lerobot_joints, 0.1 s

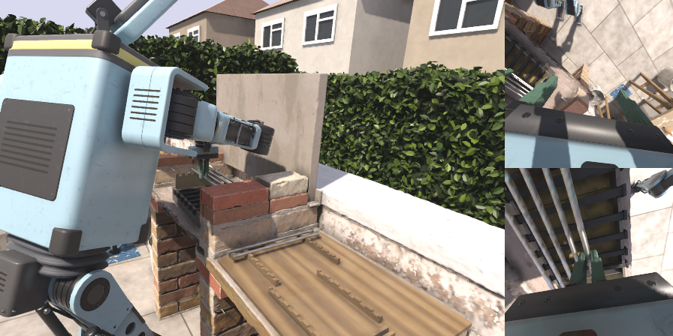R joints 92 18 -82 92 74 -93 17, 479 -47 141, 0 -1 -100, -82 57 0, 9. L joints 129 67 -78 124 115 -110 63, 342 308 400, 0 0 -100, 0 100 0, 110. Torso joints 464. Base. Camera -538 -707 506, 89 39 -26, 41 -91 5
{"right_j1.pos": 92.5, "right_j2.pos": 18.4, "right_j3.pos": -82.2, "right_j4.pos": 91.7, "right_j5.pos": 74.2, "right_j6.pos": -93.1, "right_j7.pos": 16.6, "right_grip.pos": 8, "left_j1.pos": 129.2, "left_j2.pos": 67.2, "left_j3.pos": -77.8, "left_j4.pos": 124.4, "left_j5.pos": 115.1, "left_j6.pos": -110.2, "left_j7.pos": 62.6, "left_grip.pos": 100, "t1.pos": 464.2, "forward.pos": 0.0, "left.pos": 0.0, "turn_left.pos": 0.0}

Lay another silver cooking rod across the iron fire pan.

{"right_j1.pos": 92.2, "right_j2.pos": 18.3, "right_j3.pos": -82.3, "right_j4.pos": 91.4, "right_j5.pos": 74.0, "right_j6.pos": -92.9, "right_j7.pos": 16.5, "right_grip.pos": 0, "left_j1.pos": 129.2, "left_j2.pos": 67.3, "left_j3.pos": -77.8, "left_j4.pos": 124.4, "left_j5.pos": 115.1, "left_j6.pos": -110.2, "left_j7.pos": 62.6, "left_grip.pos": 100, "t1.pos": 464.3, "forward.pos": 0.0, "left.pos": 0.0, "turn_left.pos": 0.0}
